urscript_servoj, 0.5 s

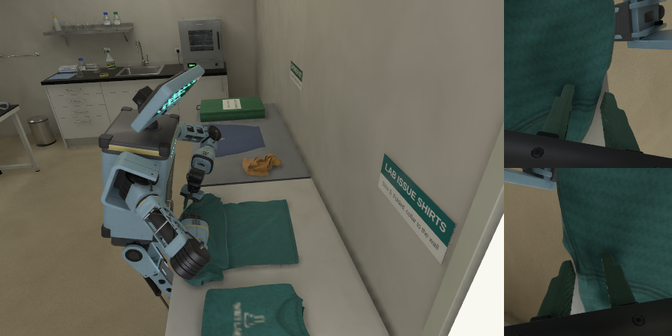R joints 74 52 -116 141 58 -75 160, 113 -206 23, -33 -1 -94, 86 42 -30, 30. L joints 75 42 -117 139 -121 75 -9, 118 163 22, -32 0 -95, -88 37 29, 30. Torso joints 494. Base. Camera 363 -1228 1042, 6 86 -50, 100 -9 -3
servoj([1.2870, 0.9031, -2.0331, 2.4566, 1.0194, -1.3028, 2.7958]) # right
rq_move(184) # right
servoj([1.3101, 0.7262, -2.0398, 2.4196, -2.1081, 1.3036, -0.1526]) # left
rq_move(185) # left
set_torso([0.494])
set_base([0.000, 0.000, 0.0000])

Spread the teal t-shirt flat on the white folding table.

servoj([1.4570, 0.9303, -1.9249, 2.4784, 1.3255, -1.3730, 2.6204]) # right
rq_move(115) # right
servoj([1.4921, 0.7590, -1.9407, 2.4330, -1.7900, 1.3249, -0.3506]) # left
rq_move(111) # left
